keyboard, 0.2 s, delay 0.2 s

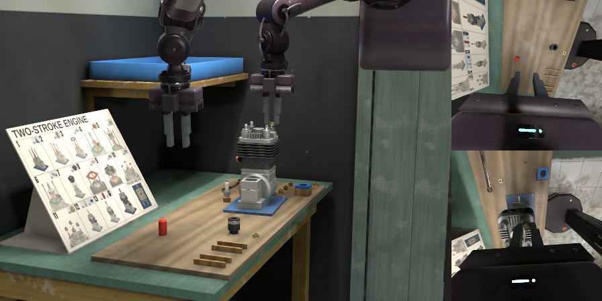R 124 234 1802, 0 100 1, 96 1 -29, 16. L -105 242 1484, 3 99 10, 96 0 -30, 26. Base. Camera 475, 0 17 98, 100 0 0

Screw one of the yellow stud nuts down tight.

R> e11 x16
